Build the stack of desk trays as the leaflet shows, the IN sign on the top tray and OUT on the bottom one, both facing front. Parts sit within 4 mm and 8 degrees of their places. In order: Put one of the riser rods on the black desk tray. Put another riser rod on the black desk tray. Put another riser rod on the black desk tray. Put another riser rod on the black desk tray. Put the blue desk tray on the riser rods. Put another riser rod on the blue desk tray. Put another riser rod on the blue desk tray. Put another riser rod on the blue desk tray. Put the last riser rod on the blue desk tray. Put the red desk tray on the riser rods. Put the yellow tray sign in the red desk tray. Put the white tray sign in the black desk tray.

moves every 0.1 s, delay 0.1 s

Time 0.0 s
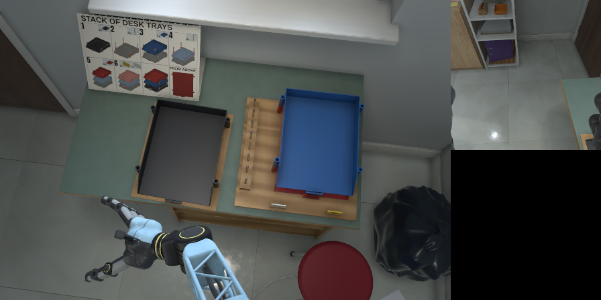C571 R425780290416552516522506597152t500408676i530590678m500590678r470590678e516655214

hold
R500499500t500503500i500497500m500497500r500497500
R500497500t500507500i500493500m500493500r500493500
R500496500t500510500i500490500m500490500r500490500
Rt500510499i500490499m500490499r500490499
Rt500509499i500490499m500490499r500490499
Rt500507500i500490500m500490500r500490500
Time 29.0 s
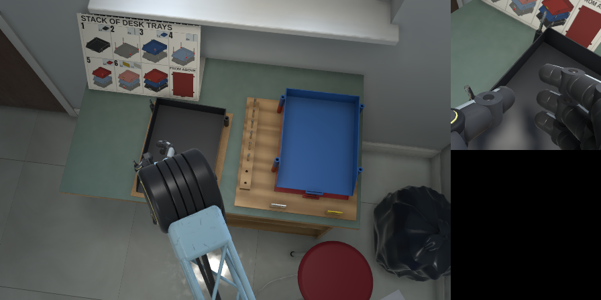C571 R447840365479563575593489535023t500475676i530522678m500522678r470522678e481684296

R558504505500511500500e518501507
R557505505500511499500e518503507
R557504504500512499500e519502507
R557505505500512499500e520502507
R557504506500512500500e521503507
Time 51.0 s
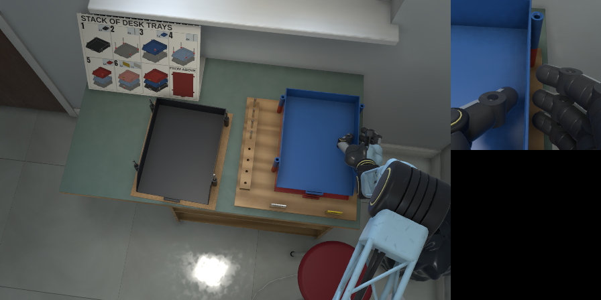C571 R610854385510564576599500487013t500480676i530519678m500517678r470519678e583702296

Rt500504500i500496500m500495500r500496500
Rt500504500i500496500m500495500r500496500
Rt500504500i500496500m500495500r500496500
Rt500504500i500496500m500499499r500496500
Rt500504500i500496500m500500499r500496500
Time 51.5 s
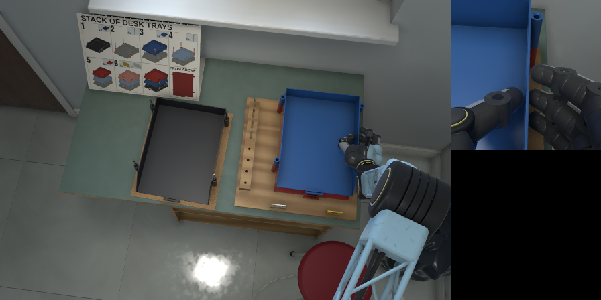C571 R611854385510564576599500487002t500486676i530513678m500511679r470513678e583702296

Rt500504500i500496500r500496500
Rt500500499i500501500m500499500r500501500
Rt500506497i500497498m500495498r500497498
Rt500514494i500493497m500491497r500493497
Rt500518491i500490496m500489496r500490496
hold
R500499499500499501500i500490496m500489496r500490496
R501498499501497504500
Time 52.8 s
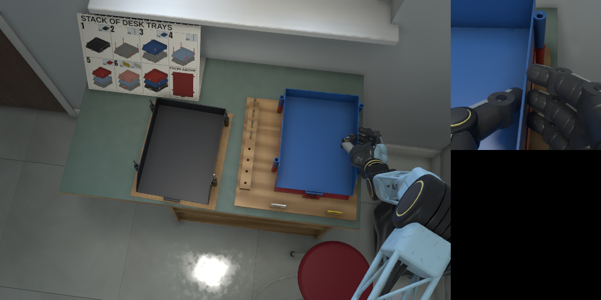C571 R611854385496565576599512496000t500489675i530509677m500510678r470511678e596704288

R503494500501491513500e528512480
R504493499500492512500t500519491i500495498r500488495e521511485
R502489499500494510500
R497483500501496507500
R488479499501498504500i500497499m500491496
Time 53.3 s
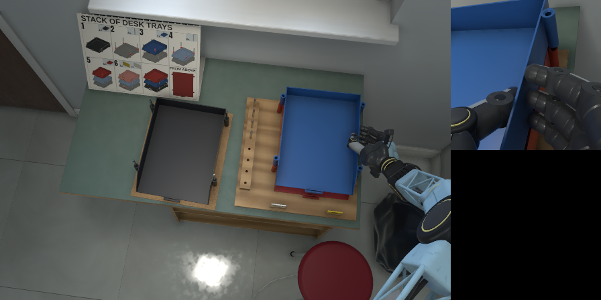C571 R612851385474562574595530508000t500487676i530507676m500510678r470513678e607708281

R475478499501499503500
R462480499
R454482499
R452482498500500502500
R452482498
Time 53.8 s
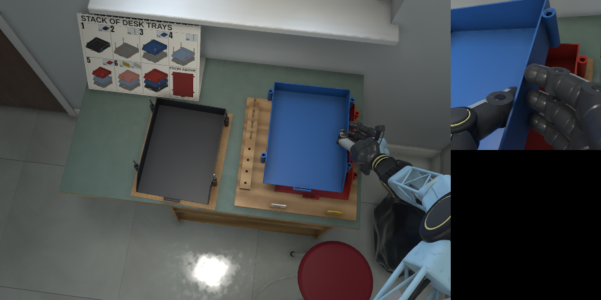C571 R598841385472560574594532510000t500487676i530507676m500510677r470513678e604697281

R452483498500501502500
R450485498
R449487498
R449490498500500502500
R449494498e469489515
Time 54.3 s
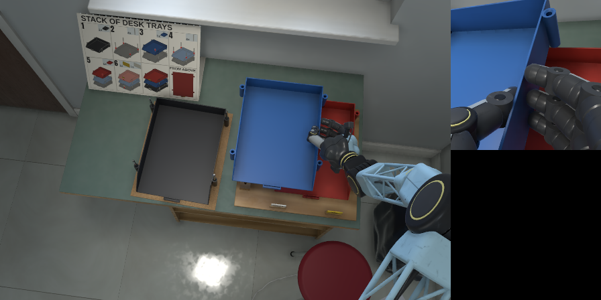C571 R573834384472561575594532509000t500487676i530507676m500510677r470513678e593686285

R449496498i500498500m500491497r500486495e466491516
R448498498500501501500e467494515
R449499497e468496514
R450499497e466497514
R449498498e465497513
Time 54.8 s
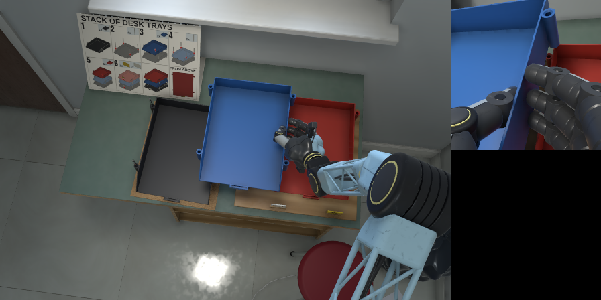C571 R547832383473561575595532508000t500487676i530507677m500510678r470513678e575681294

R448499498500501502500e465499512
R449499498
R449499498
R449498498
R449498497500501502500e460500508
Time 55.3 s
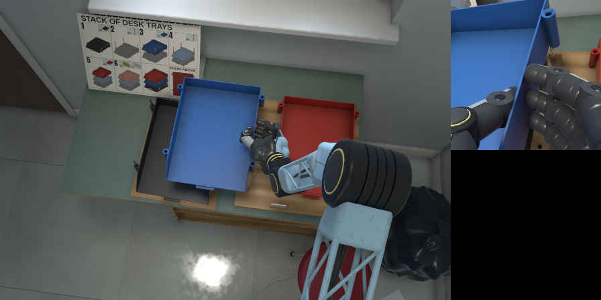C571 R521832382474561575595532507000t500487676i530507677m500510678r470513678e555680300

R450499497t500521489i500499499e459500507
R452500498e463503506
R461503498e473506505
R477508499e485510505
R490510499e496511504
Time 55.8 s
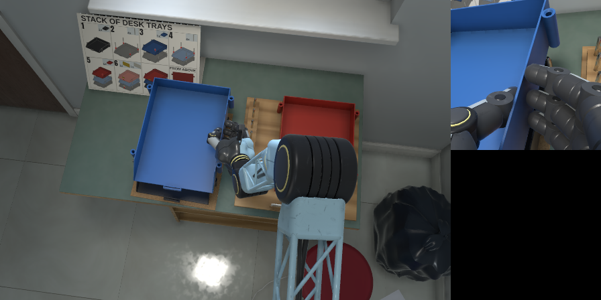C571 R496833382474561575594532506000t500487676i530507677m500510678r470513678e535680303

Re502507502
Re505503501
Re506501500
Re506502500
Re506502500
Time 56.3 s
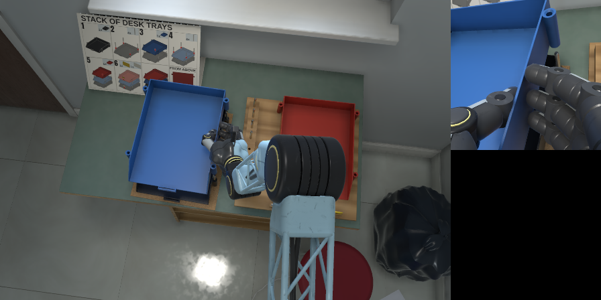C571 R494835381474561575595532506000t500487676i530508677m500510678r470513678e532682304

Re505501500
Re505500500
Re505501500
Re507503501
hold
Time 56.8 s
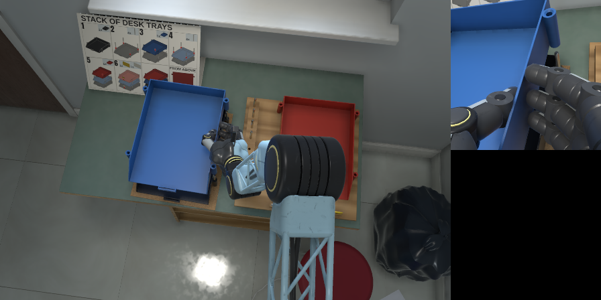C571 R494835381474561575594532506000t500487676i530508677m500510678r470513678e532682304

hold
R500500499500501503500
R500502498501501503500i500499500
R501503497
R501504496501501502500
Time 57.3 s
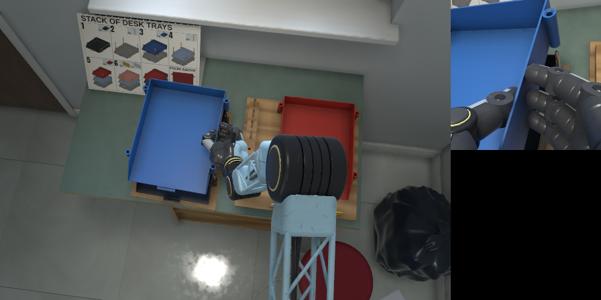C571 R494836381474560576594533506000t500487676i530508677m500510678r470513678e533683305

R500504497
R500505498501500502500
R500505499
R501505499
R500504499
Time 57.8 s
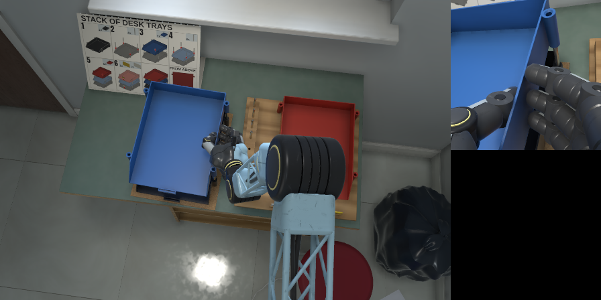C571 R494839380475559576594533505000t500487676i530508677m500510678r470513678e533686306

R500504500
R500504500
R500505499t500522488i500500501m500492497r500485494
R500505499
R500505499
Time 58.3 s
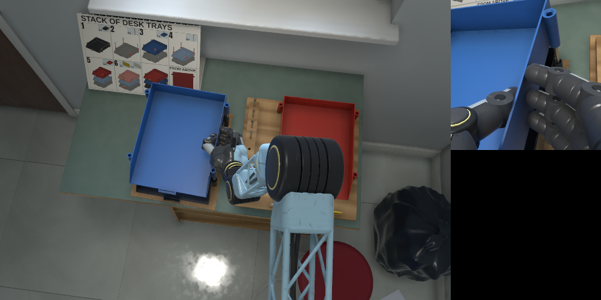C571 R494842380475559576594533505000t500487676i530508677m500510678r470513678e533689307

R501504500
R501504499i500498499
R500503499
hold
hold
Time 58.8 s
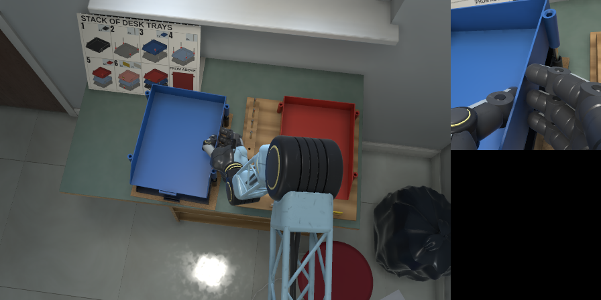C571 R494844380475559576594533505000t500487676i530508678m500510678r470513678e534692307

R500501500500500500500t500518491i500499499m500493498r500488496
Rt500507497i500499500m500497499r500495499
Rt500499500i500501500m500501500r500501500
hold
Ri500501500m500501500r500501500
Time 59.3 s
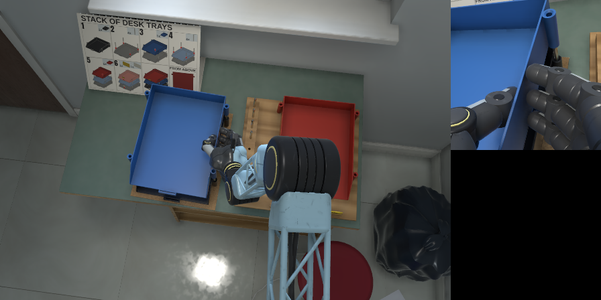C571 R494844380475560576594532505002t500485677i530509678m500511678r470513678e533691307

Rt500500499i500502500m500501500r500501500
Rt500498499i500503500m500503500r500503500
Rt500494499i500508500m500508500r500507500
Rt500489499i500511500m500511500r500512500
Rt500491500i500511500r500509500
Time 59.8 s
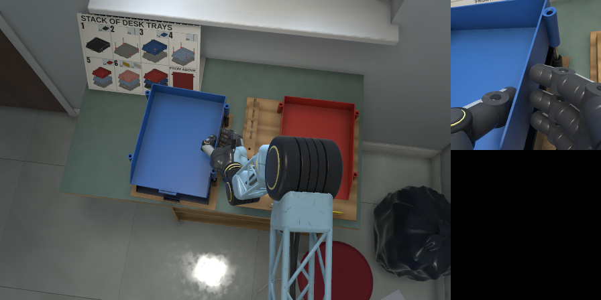C571 R494845380475560576594533505011t500481676i530514678m500516678r470519678e533692307

Rr500504500
hold
Rr500498500
R500496500500502498500
R500492500500503496500
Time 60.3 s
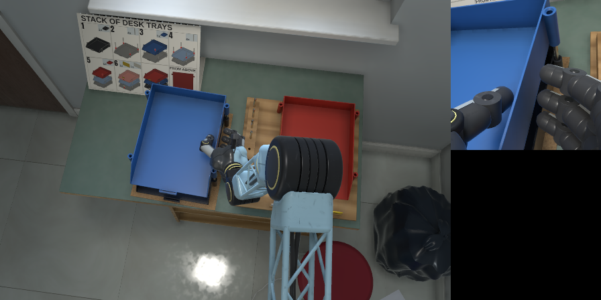C571 R494845380475560576594533505025t500474676i530523678m500523678r470524678e534692307

R498485500499506492500
R498480499498508488500
R497474500498510485500
R497473500498511484500e435470481
R497472500499511484500e438473479
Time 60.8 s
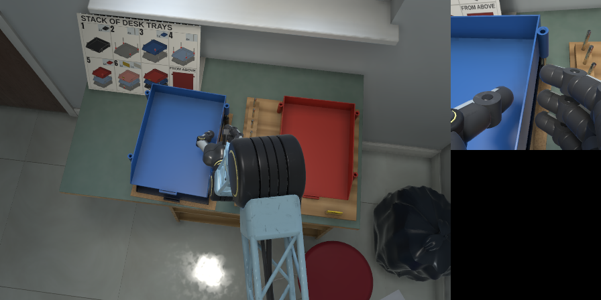C571 R494836380495564577598516493026t500474676i530523678m500523678r470523678e516681304

R500473500499510486500t500501500m500499500r500499500
R514483507499506489500t500502499
R533497515499502492500t500501500
R548511520499499493500t500502500
R550517521500498494500t500504499i500498500m500498500r500499500
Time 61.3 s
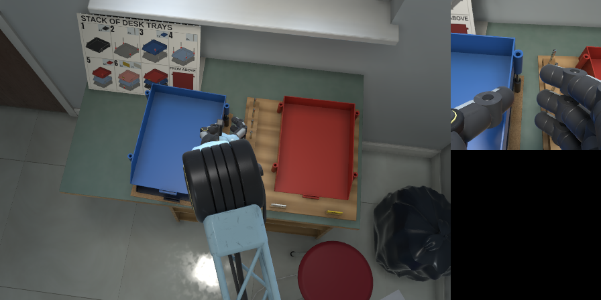C571 R502828384514564576599497484024t500475676i530523678m500522678r470522678e499673298

R544525518500497494500t500506498i500497499m500497499r500498499e519527515
R537533516500498495500t500499500i500499500m500501500r500500501e516535516
R524541510m500501500e511542516
R511544504i500501501r500501501e507543514
R501537499e501536510
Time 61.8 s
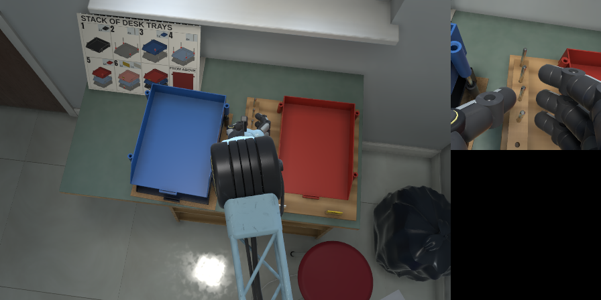C571 R520844392517563576599489487022t500476675i530522678m500522678r470522678e508688305

R499525498500499500500e499525506
R500512499
hold
hold
hold
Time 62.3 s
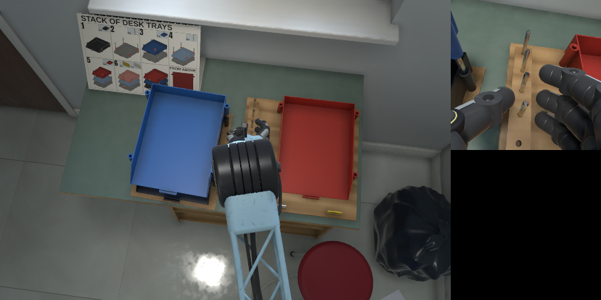C571 R521853392516563576599489487023t500475675i530523678m500522678r470522679e508699308

R500508500t500502501i500497500m500498501r500498500
R500515500t500501500i500499500m500500501r500498499
R500519499t500505499i500497499m500498500r500496499
R500515500501500499500t500501500i500499500m500499500r500499500
R500510499t500502499i500498499m500498499r500499499
Rt500500501i500500501m500499500r500500501
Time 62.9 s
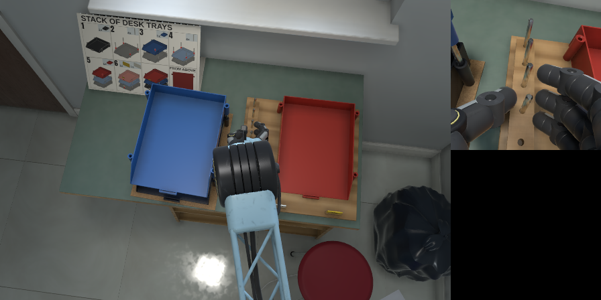C571 R521860392517563576599489487019t500478675i530520678m500521678r470520678e508705309

hold
Ri500499500m500499500r500499500
Rt500504500i500495500m500495500r500496500
Rt500505500i500494500r500494500
Rt500506500i500495500m500495500r500495500
Rt500505500i500494500m500495500r500494500
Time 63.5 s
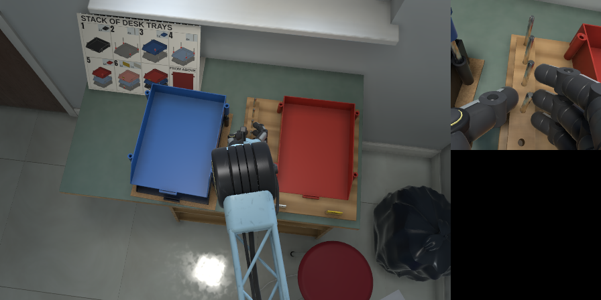C571 R520861392517562576599489487012t500480676i530517678m500517678r470517678e508706309

Rt500505500i500494500m500495500r500494500
Rt500505500i500494500m500495500r500494500
Rt500501499i500499499m500499499r500499499
Rt500504498i500499499m500497498r500499499
Rt500506497i500499499m500495498r500499499
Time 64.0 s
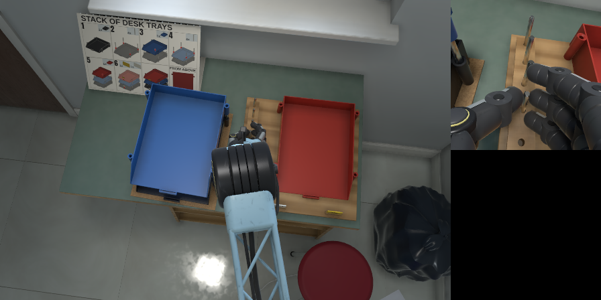C571 R520860392517562576599489487004t500485677i530509678m500513679r470509678e508706309

Rt500507497i500498499m500495498r500498499
hold
R500499500i500498499m500493498r500498499
R500492500
R500484500
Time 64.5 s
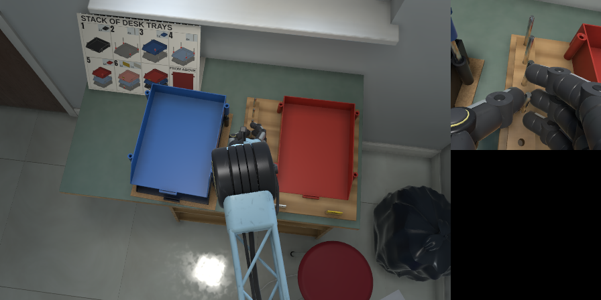C571 R520860392517562576599489487003t500487675i530508677m500514679r470508677e508706309

R500475500
R500470500
R500465500e499467492
R499460501e498463490
R491454504500499500500e495459487
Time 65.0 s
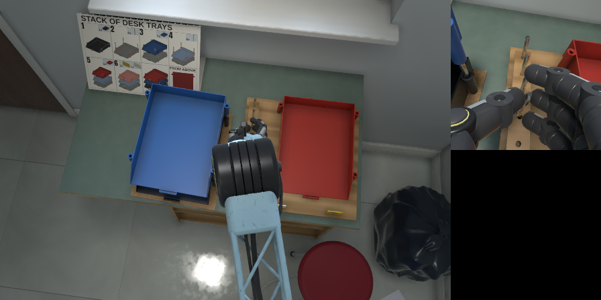C571 R520848392517562576599489487003t500487675i530507677m500514679r470507677e508694307

R482451507500497500500e492457484
R473452509500495500500e488461483
R468454511500495500500e486464482
R463459513500494500500m500492497e485471484
R458466515500493500500e484478486
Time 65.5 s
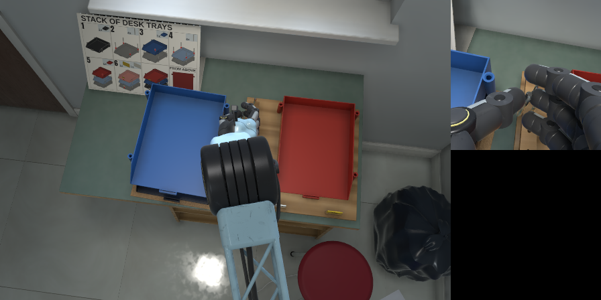C571 R511824395513562577599489493003t500487675i530507677m500514679r470507677e504674299

R454477516500492500500e483488490
R449485518500492500500e482497494
R448493518500491500500e482504497
R447495519500491501500
R447497518500491501500
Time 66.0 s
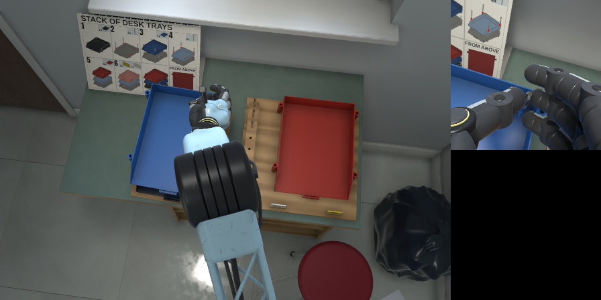C571 R486813404502562578599489507003t500487675i530507677m500514679r470507677e495669295

R447497519500491500500
R447497518500491500500
R446497518500491500500
R447497518500491501500
R448497518500491500500t500504499m500491496e484517501
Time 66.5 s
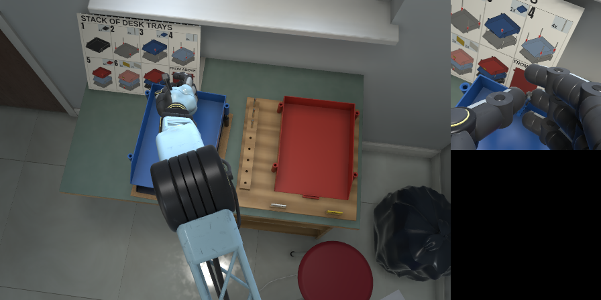C571 R458812413490563577597489522003t500487675i530507677m500514679r470507677e486675295

R452497517501492500500e486518502
R456497515501492500500e487517501
R469498511500494501500e493513502
R481498507500496501500e497508502
R492499503e501504502
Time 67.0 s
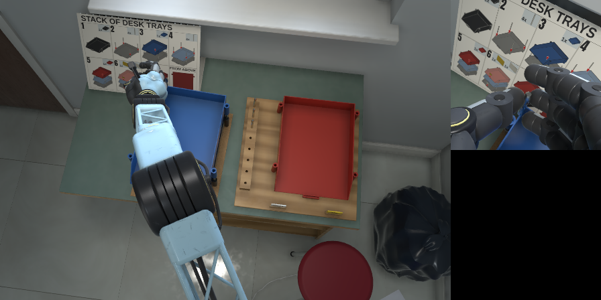C571 R435811422480563575593489535003t500487675i530507676m500513678r470507677e478684295

hold
hold
hold
hold
R501505498
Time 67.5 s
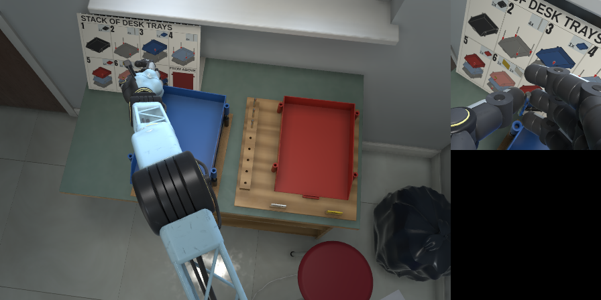C571 R433810422478563575593489536003t500487675i530507676m500513678r470507677e478685295

R502512495
R503518493
R502519494
R501518495
R501516497
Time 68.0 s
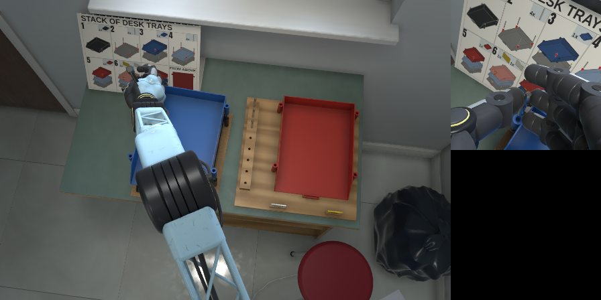C571 R433816420478562575593489536003t500487675i530507676m500513678r470507677e479688297

R501514499
R501514500
R501513500
R500511500
hold
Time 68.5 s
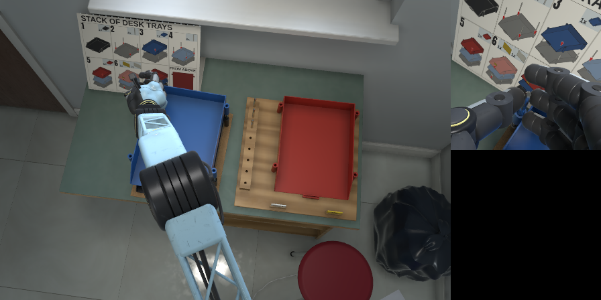C571 R434824420478563575593489536003t500487675i530507676m500513678r470507677e479694299

hold
hold
R501500499
Rt500503499m500493497
Rt500501500m500498499
